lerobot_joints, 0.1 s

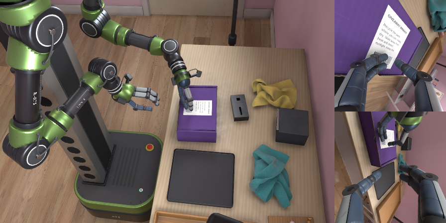R joints -62 -38 138 -14 -92 58, 292 -87 190, 83 4 -56, 56 3 83, 40, tips 0 -29 146, 12 28 147, -12 28 147. L joints -14 -17 103 74 -48 97, 420 -8 94, 27 -51 -82, 37 -73 57, 15, tips 0 18 146, 12 -13 146, -12 -14 146. Torso joints 707. Base. Camera 546 -830 1175, -16 58 -80, 99 15 -9
{"right_j1.pos": -62.2, "right_j2.pos": -37.7, "right_j3.pos": 137.9, "right_j4.pos": -13.8, "right_j5.pos": -91.9, "right_j6.pos": 58.1, "right_grip.pos": 32, "right_thumb_x.pos": 0.0, "right_thumb_y.pos": -28.9, "right_thumb_z.pos": 145.6, "right_index_x.pos": 11.5, "right_index_y.pos": 28.1, "right_index_z.pos": 147.1, "right_middle_x.pos": -11.5, "right_middle_y.pos": 27.8, "right_middle_z.pos": 146.7, "left_j1.pos": -14.2, "left_j2.pos": -17.4, "left_j3.pos": 102.9, "left_j4.pos": 74.0, "left_j5.pos": -48.4, "left_j6.pos": 96.8, "left_grip.pos": 12, "left_thumb_x.pos": 0.0, "left_thumb_y.pos": 18.2, "left_thumb_z.pos": 145.6, "left_index_x.pos": 11.5, "left_index_y.pos": -13.3, "left_index_z.pos": 145.5, "left_middle_x.pos": -11.5, "left_middle_y.pos": -14.0, "left_middle_z.pos": 145.5, "t1.pos": 707.2, "forward.pos": 0.0, "left.pos": 0.0, "turn_left.pos": 0.0}

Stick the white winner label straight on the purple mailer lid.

{"right_j1.pos": -62.1, "right_j2.pos": -37.8, "right_j3.pos": 138.1, "right_j4.pos": -13.8, "right_j5.pos": -92.0, "right_j6.pos": 57.9, "right_grip.pos": 32, "right_thumb_x.pos": 0.0, "right_thumb_y.pos": -29.0, "right_thumb_z.pos": 145.5, "right_index_x.pos": 11.5, "right_index_y.pos": 28.2, "right_index_z.pos": 147.0, "right_middle_x.pos": -11.5, "right_middle_y.pos": 27.9, "right_middle_z.pos": 146.7, "left_j1.pos": -14.4, "left_j2.pos": -17.0, "left_j3.pos": 101.3, "left_j4.pos": 75.1, "left_j5.pos": -48.2, "left_j6.pos": 95.7, "left_grip.pos": 24, "left_thumb_x.pos": 0.0, "left_thumb_y.pos": 18.4, "left_thumb_z.pos": 145.7, "left_index_x.pos": 11.5, "left_index_y.pos": -32.5, "left_index_z.pos": 150.6, "left_middle_x.pos": -11.5, "left_middle_y.pos": -26.5, "left_middle_z.pos": 149.7, "t1.pos": 706.6, "forward.pos": -0.1, "left.pos": 0.0, "turn_left.pos": 0.0}
